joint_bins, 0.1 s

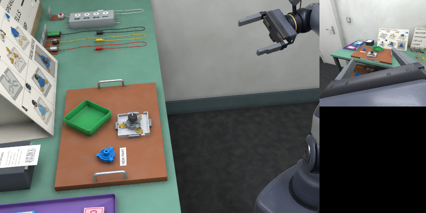R joints 41 10 96 79 111 52, 393 -14 240, 30 95 -7, 91 -26 32, 110. Torso joints 282. Base. Camera -343 862 934, 62 -44 -65, -61 -79 -5

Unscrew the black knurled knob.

128 128 128 128 128 128 255 128 136 131 128
